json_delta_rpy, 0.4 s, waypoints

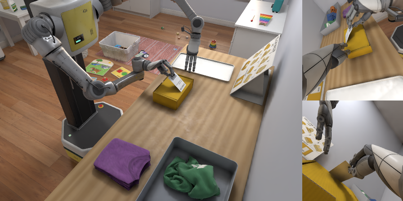R 625 141 903, 88 -14 -45, 47 10 88, 0, tips 17 43 133, 25 56 135, 7 54 135, -11 46 60. L 651 355 888, -5 17 -98, -29 94 17, 39, tips 30 -105 101, 29 -155 105, 5 -165 111, -19 -156 106. Base. Camera 1016 -789 1633, -36 64 -68, 87 49 0

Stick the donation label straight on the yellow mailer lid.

{"right": {"position": {"x": -15.6, "y": 0.9, "z": -26.0}, "rotation": {"roll": 0.0, "pitch": 0.1, "yaw": 0.0}, "thumb": {"thumb_x": -7.0, "thumb_y": 17.0, "thumb_z": -6.0}, "index": {"index_x": -1.6, "index_y": -6.8, "index_z": -2.8}, "middle": {"middle_x": -0.9, "middle_y": -7.0, "middle_z": -3.7}, "ring": {"ring_x": 0.0, "ring_y": -0.8, "ring_z": 0.7}}, "left": {"position": {"x": -0.8, "y": -20.2, "z": -14.2}, "rotation": {"roll": -1.9, "pitch": -0.6, "yaw": -0.6}, "thumb": {"thumb_x": -0.1, "thumb_y": 0.2, "thumb_z": 0.5}, "middle": {"middle_x": 0.0, "middle_y": 0.3, "middle_z": 0.1}, "ring": {"ring_x": -0.2, "ring_y": -0.7, "ring_z": -0.8}}, "base": {"forward": 0.0, "left": 0.1, "turn_left": 0.0}}
